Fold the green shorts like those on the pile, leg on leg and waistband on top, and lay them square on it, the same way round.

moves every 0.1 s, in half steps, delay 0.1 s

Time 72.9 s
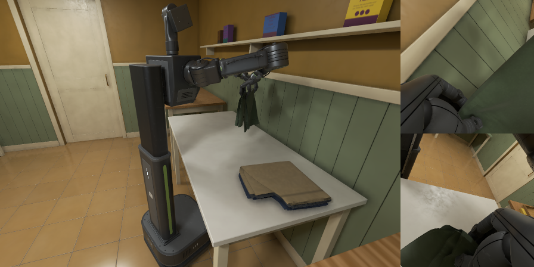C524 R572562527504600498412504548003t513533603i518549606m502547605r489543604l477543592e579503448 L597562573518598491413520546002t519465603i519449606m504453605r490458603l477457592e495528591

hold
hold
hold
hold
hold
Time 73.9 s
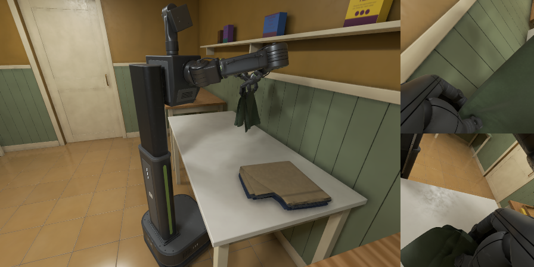C524 R572562527504600498412505548003t513533603i518549606m502547605r489543604l477543592e579503448 L597562573518598491413520546002t519465603i519449606m504453605r490458603l477457592e495528591

hold
hold
hold
hold
hold
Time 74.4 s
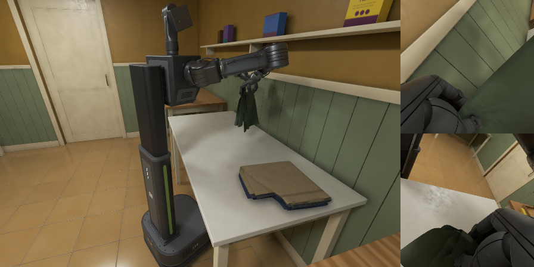C524 R572562527504600498412505548003t513533603i518549606m502547605r489543604l477543592e579503448 L597562573518598491413520546002t519465603i519449606m504453605r490458603l477457592e495528591

hold
hold
hold
hold
hold
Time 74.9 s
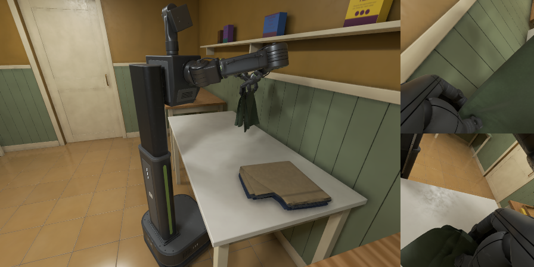C524 R572562527504600498412505548003t513533603i518549606m502547605r489543604l477543592e579503448 L597562573518598491413520546002t519465603i519449606m504453605r490458603l477457592e495528591

hold
hold
hold
hold
hold
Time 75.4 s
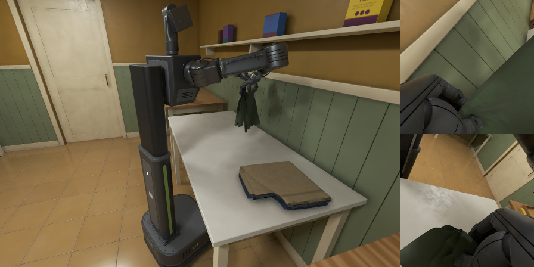C524 R572562527504600498412505548003t513533603i518549606m502547605r489543604l477543592e579503448 L597562573518598491413520546002t519465603i519449606m504453605r490458603l477457592e495528591

hold
hold
hold
hold
B500499497
B500496490
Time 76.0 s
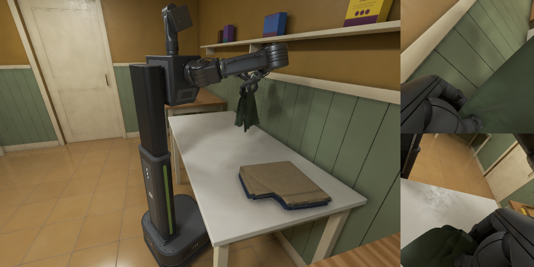C524 R572562527504600498412505548003t513533603i518549606m502547605r489543604l477543592e579503448 L597562573518598491413520546002t519465603i519449606m504453605r490458603l477457592e495528591

B500492479
L497496496 B500488469
B500485459
B499481450
B499478442
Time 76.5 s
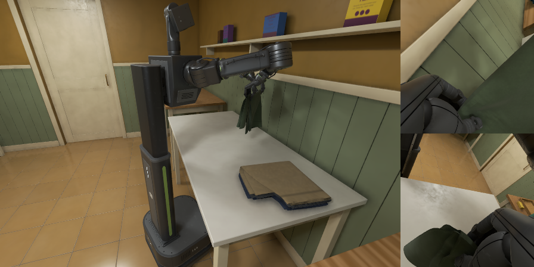C524 R578562513504600497417505556003t513533603i518549606m502547605r489544604l477543592e577503433 L606561557517598489418521553002t519465603i519449606m504453605r490458603l477457592e507528584

B499475436
B499474430
B499472425
B499471422
B498470421
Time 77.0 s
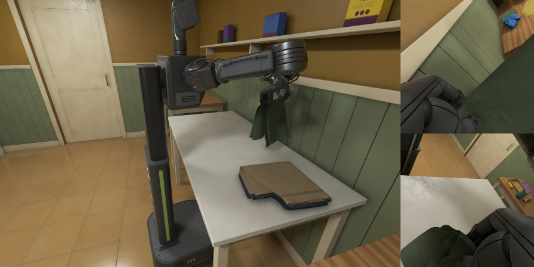C524 R588562471503600497434505575003t513533603i518549606m502547605r489544604l477543592e567503394 L626562506514598485434520572001t519465603i519449606m504453605r490458603l477457592e536528557

B498470421
B498470421
B498471424
B499473428
B499475433
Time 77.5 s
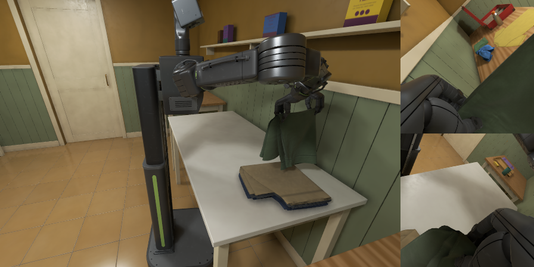C524 R585562419502600496458504591003t513533603i518549606m502547605r489544604l477543592e542503352 L632562441509598482458520588001t519465603i519449606m504453605r490458603l477457592e561528517

B499477439
B499480447
B500483456
B500487465
B500491475
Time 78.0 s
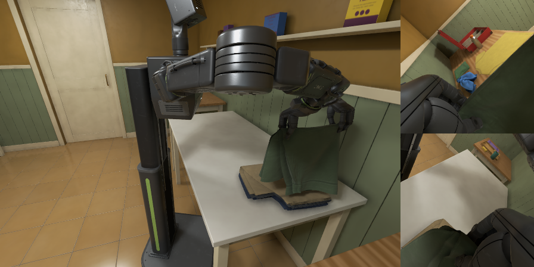C524 R573562383501600496479504598003t513533603i518549606m502547605r489543604l477543592e517503327 L624561395505598480478520595001t519465603i519449606m504453605r490458603l477457592e572528484

B500495485
hold
hold
hold
hold
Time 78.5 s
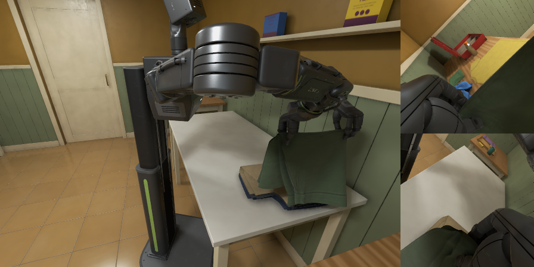C524 R569562376501600495484505599003t513533603i518549606m502547605r489543604l477543592e511503322 L621561385503598480483520596001t519465603i519449606m504453605r490458603l477457592e573528476

hold
hold
hold
hold
hold
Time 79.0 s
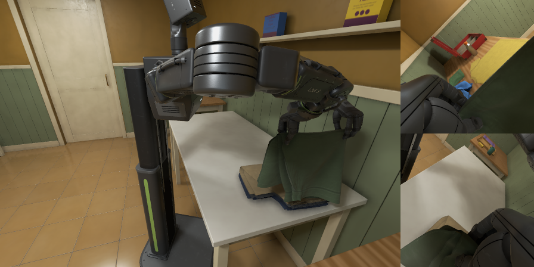C524 R569562376501600496484504599003t513533603i518549606m502547605r489543604l477543592e511503322 L621561385504598480483520596001t519465603i519449606m504453605r490458603l477457592e573528476

hold
hold
hold
hold
hold
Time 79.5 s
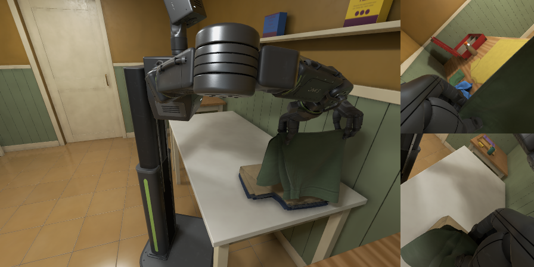C524 R569562376501600496484505599003t513533603i518549606m502547605r489543604l477543592e511503322 L621561385504598480483520596001t519465603i519449606m504453605r490458603l477457592e573528476

hold
hold
hold
hold
hold
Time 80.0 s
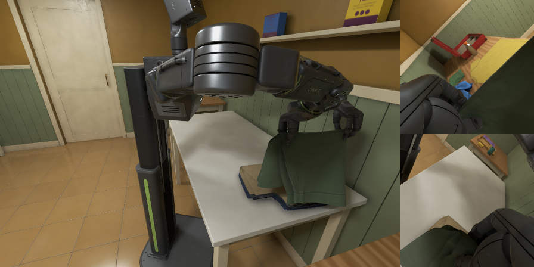C524 R569562376501600496484505599003t513533603i518549606m502547605r489543604l477543592e511503322 L621561385504598480483520596001t519465603i519449606m504453605r490458603l477457592e573528476

hold
hold
hold
hold
hold
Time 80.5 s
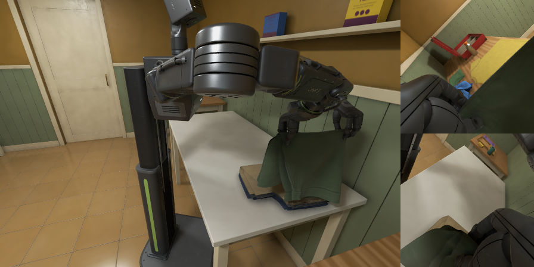C524 R569562376501600496484505599003t513533603i518549606m502547605r489543604l477543592e511503322 L621561385504598480483520596001t519465603i519449606m504453605r490458603l477457592e573528476

hold
hold
hold
hold
hold
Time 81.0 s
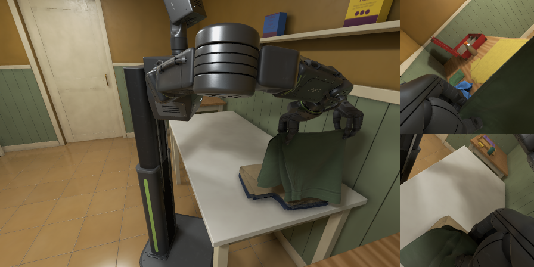C524 R569562376501600496484505599003t513533603i518549606m502547605r489543604l477543592e511503322 L621561385504598480483520596001t519465603i519449606m504453605r490458603l477457592e573528476

hold
hold
hold
hold
hold
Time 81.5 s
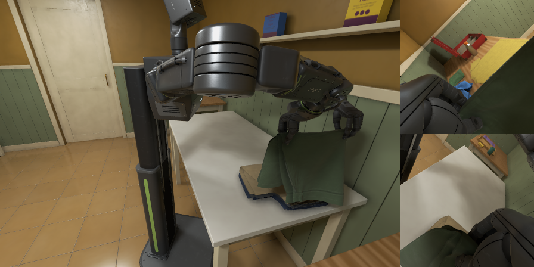C524 R569562376501600496484505599003t513533603i518549606m502547605r489543604l477543592e511503322 L621561385504598480483520596001t519465603i519449606m504453605r490458603l477457592e573528476

hold
hold
hold
hold
hold
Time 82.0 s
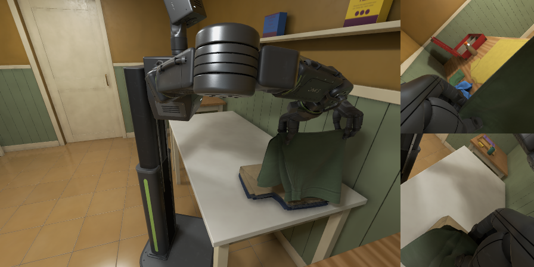C524 R569562376501600496484505599003t513533603i518549606m502547605r489543604l477543592e511503322 L621561385504598480483520596001t519465603i519449606m504453605r490458603l477457592e573528476

hold
hold
hold
hold
hold
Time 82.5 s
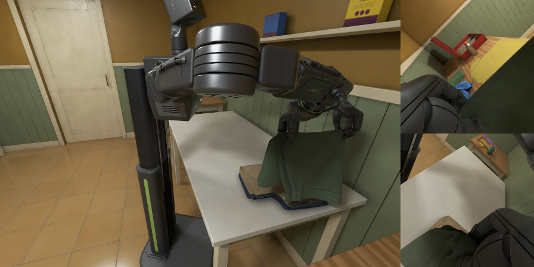C524 R569562376501600496484505599003t513533603i518549606m502547605r489543604l477543592e511503322 L621561385504598480483520596001t519465603i519449606m504453605r490458603l477457592e573528476

hold
hold
hold
hold
hold
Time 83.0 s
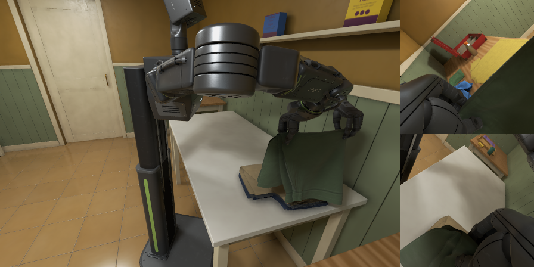C524 R569562376501600496484505599003t513533603i518549606m502547605r489543604l477543592e511503322 L621561385504598480483520596001t519465603i519449606m504453605r490458603l477457592e573528476

hold
hold
hold
hold
R500504500495502498500 L498506501496500500500
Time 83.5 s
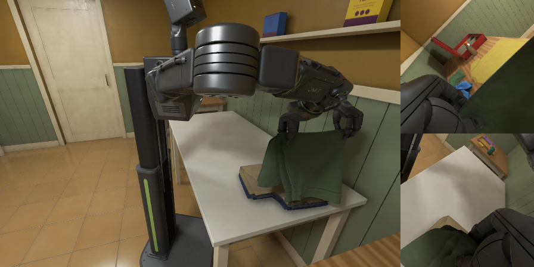C524 R569562376501600496484505599003t513533603i518549606m502547605r489543604l477543592e511503322 L621561385504598480483520596001t519465603i519449606m504453605r490458603l477457592e573528476

R502512499490502498500 L501512497490502498500
R504518498486502497500 L503520497488502497500
R504520498486500497500 L503522497486500497500
R504522498486500497500 L503524497486500497500i497524489
R504524498486500497500 L503526497486500497500
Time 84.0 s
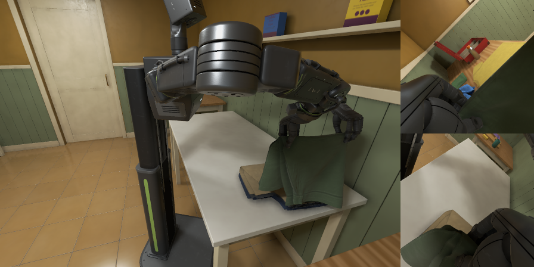C524 R570565375502599489485512598003t513533603i518549606m502547605r489544604l477543592e512502323 L622565384505596474484527595001t519465603i519449606m504453605r490458603l477457592e572532477

R504526498486500497500 L502528499486500497500
R503528501483500496500 L503528501483500496500
R502530504483500496500 L502530505484500498500
R501530506483500496500e526492519 L501530508484500498500
R501530508484500498500l500499500 L500530509486500497500
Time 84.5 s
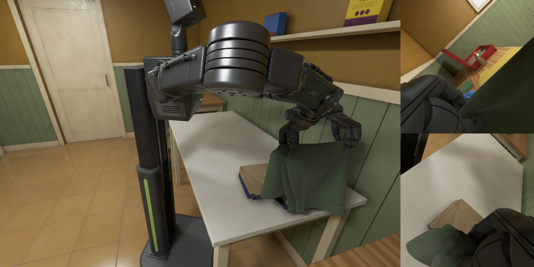C524 R572571374504597477485523596003t513533603i518549606m502547605r489544604l477543592e516502325 L623571382506593463485538591001t519465603i518449606m504453605r490458603l477457592e571540477

R501530508484500498500 L500530509486498497500
R500530509486500497500 L500530511488498497500
R498528510488500497500e521510513 L499528512490500498500
R496524511489500496500e517514508 L496524511490500498500
R496522511490500498500e517516508 L496522511492500497500
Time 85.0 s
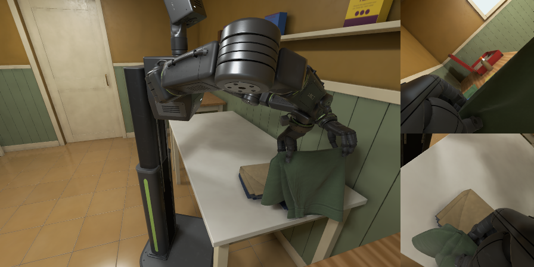C524 R572579375505594466485534593003t513533603i518549606m503547605r489544604l477542592e520501329 L624579384508588454485547587001t519465603i518449606m504453605r490458603l477457592e568548479

R497518512492500497500e517514510 L496518511493500499500
R497516512493500499500e516508511 L495516513494500501500
R496514515493500499500 L495514513496500500500
R496512515 L495510513
R495510513495500498500 L495508513497500499500
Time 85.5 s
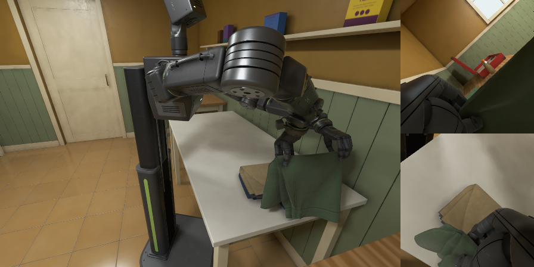C524 R572583377506592460486540590003t513533603i518549606m503547605r489544604l477542592e523503330 L623583385509586449485552584001t519465603i518449606m504453605r490458603l477457592e566553481

R496506511 L495506513
R497504508
R498500505 L496500506
hold
hold
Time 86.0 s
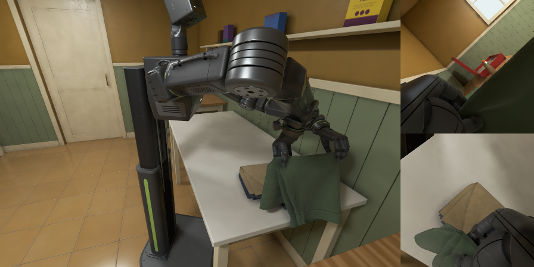C524 R572585378507591458486542589003t513533603i518549606m503547605r489544604l477542592e525504332 L623585387509585448486553584001t519465603i518449606m504453605r490458603l477457592e566555482

hold
hold
hold
hold
hold
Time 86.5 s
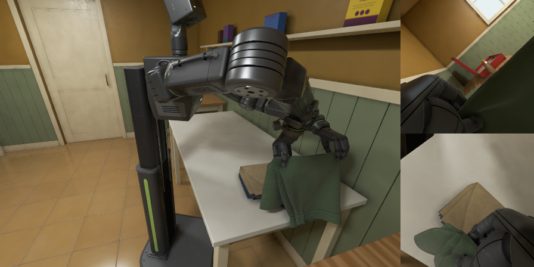C524 R572585378507591458486542590003t513533603i518549606m503547605r489544604l477542592e525504332 L623585387509585448486553584001t519465603i518449606m504453605r490458603l477457592e566555482

hold
hold
hold
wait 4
R497504503497500499500 L498502505497500499500
R496510506 L497508508
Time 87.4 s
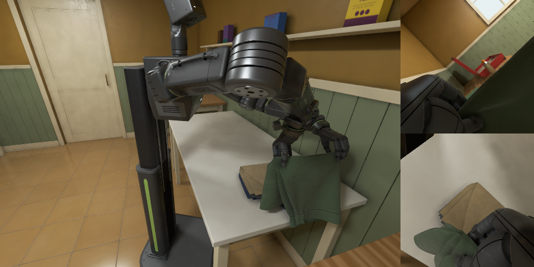C524 R572585378507591458486542589003t513533603i518549606m503547605r489544604l477542592e525504332 L623585387509585448486553584001t519465603i518449606m504453605r490458603l477457592e566555482

R496514511496500500500 L496512511496500500500
R496514515496500500500 L495514513496500500500
R495514518495500498500e516516511 L495514518495500498500
R494512520495500498500e515522509 L493512523495500498500
R492510527495500498500e516512512 L492510527493500499500
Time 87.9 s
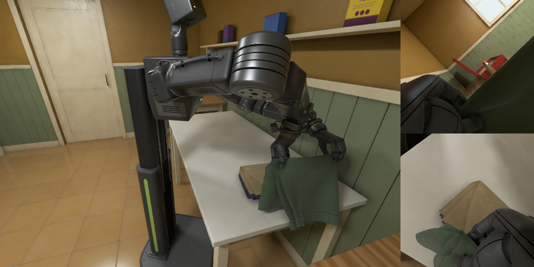C524 R571589381507589455486545588003t513533603i518549606m503547605r489544604l477542592e527505334 L623589389510583445486555582001t519465603i518449606m504453605r490458603l477457592e564558483

R493508534495500498500 L491508534
R491508539495500498500 L491508539494500501500
R492508541495500498500 L490508542496500500500
R491508543496500500500 L491508543496500500500e494512536
R491508543 L491506543
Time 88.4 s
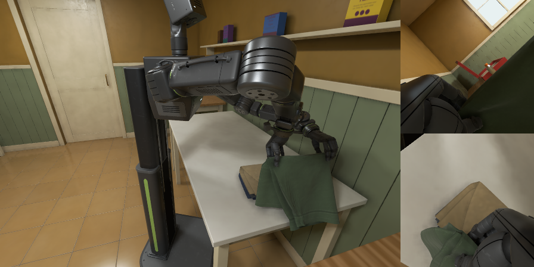C524 R570591388508587452487549586003t513533603i518549606m503547605r489543604l477542592e532506338 L621591397510581442486559580001t519465603i518449606m504453605r490458603l477457592e562562490

R492508541497500499500 L492506541497500499500
R491508539 L491506539497500499500
R492508536497500499500 L492508536496500500500
R490508533 L493508534
R493508529497502499500 L491510530
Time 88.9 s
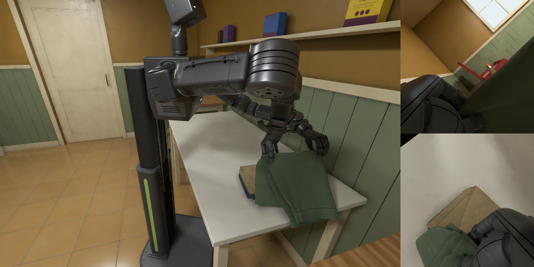C524 R569594397508586450487551585003t513533603i518549606m503547605r489543604l477542592e538507345 L620594406510579440487561578001t519465603i518449606m504453605r490458603l477457592e559566500

R493508525 L493506525
R495504518 L495504518
R495502509
hold
hold
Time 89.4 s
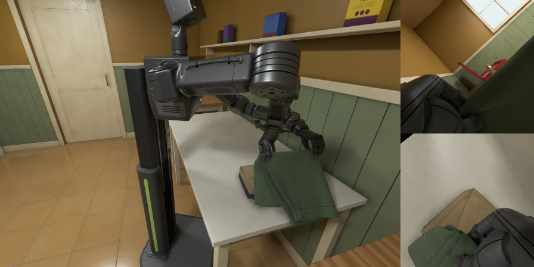C524 R568595401508586449487552585003t513533603i518549606m503547605r489543604l477542592e540508348 L619595410510579440487561578001t519465603i518449606m504453605r490458603l477457592e558567502

hold
hold
hold
L497498499
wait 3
R496500506 L496500506497500499500
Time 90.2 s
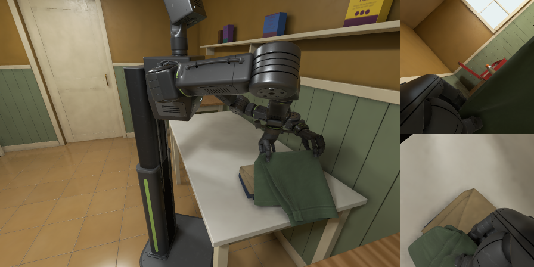C524 R568595401508586449487552585003t513533603i518549606m503547605r489543604l477542592e540508348 L619595409510579440487561578001t519465603i518449606m504453605r490458603l477457592e558567502

R497504512 L497504512
R495508518 L495508518
R494510522e514504522 L494510522
R493512525 L493512525
R494516527 L492514527497500499500
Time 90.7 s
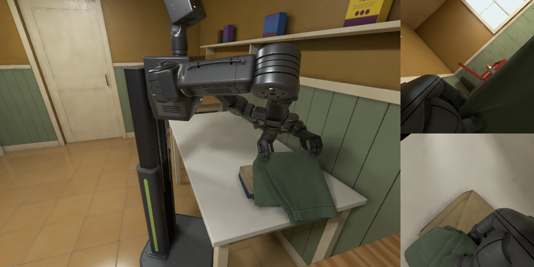C524 R568597404508586449487552585003t513533603i518549606m503547605r489543604l477542592e541508350 L619597412510578439487562577001t519465603i518449606m504453605r490458603l477457592e556568503

R492518527 L493518529
R491522530 L492520532
R491524534 L491524534
R491528539497500499500 L491528539498500501500
R490532542 L491532543
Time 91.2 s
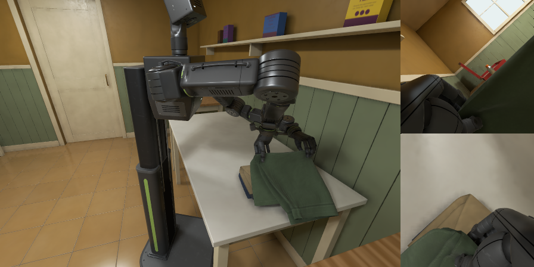C524 R567602411508586449487552585003t513533603i518549606m503547605r489543604l477542592e545511356 L618602419511578438487563577001t519465603i518449606m504453605r490458603l477457592e553571507

R489536544 L491536543497500499500
R491538543497500499500e516550532 L491536543
R490538542e509564525 L490538542497500499500
R491540539e506570524 L491540539
R490540537499500498500e503564521 L491538539
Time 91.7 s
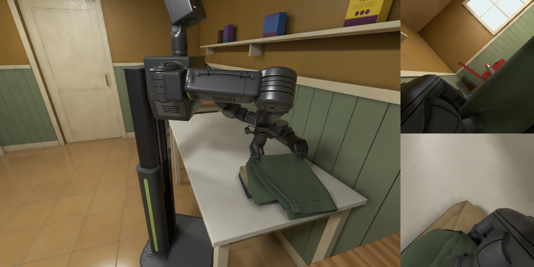C524 R565610420508584447487554583003t513533603i518549606m503547605r489543604l477542592e548520364 L616610429511576436487565575001t519465603i518449606m504453605r490458603l477457592e549575510

R492538536e501560522 L491538534
R493534534497500499500e500552526 L493534534497500499500
R493530529e501538528 L493530529
R493526525 L493526523
R494524520499500498500 L493522518
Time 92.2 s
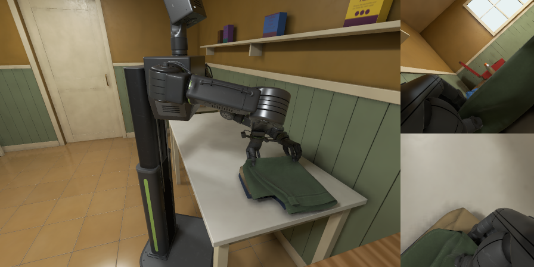C524 R564619428508583445487555582003t513533603i518549606m503547605r489543604l477542592e549533370 L615619437511575435488566574001t519465603i518449606m504453605r490458603l477457592e546577510

R494520516e498526516 L494520516500500500500
R493518514e496530511 L496516515
R495514513499500498500e494528507 L495514513
R496512511e496522511 L496512511497500499500
R497508508 L495510509
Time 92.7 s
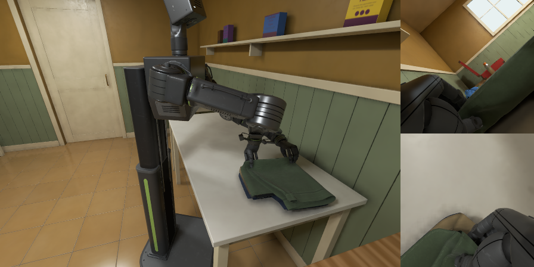C524 R563623432509583445488556582003t513533603i518549606m503547605r489543604l477542592e549539373 L614623440511575435488566574001t519465603i518449606m504453605r490458603l477457592e545578510

R495506504
R496502502500500500500 Lr500501499
L498498501
hold
hold
R497500503497500499500 L497500503
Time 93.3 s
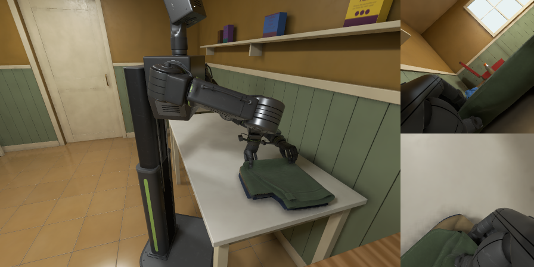C524 R563624432509583445487556582003t513533603i518549606m502547605r489543604l477542592e548540375 L614624441511574434488567573001t519465603i518449606m504453605r489458602l477457592e545578509

R496500506495500498500 L498500505497500499500
R497500508493500499500 L497502508493498499500
R496502511491500500500 L495502509491498500500
R497502512490500498500 L494502511491500500500
R495502513490500498500 L495504513492500497500
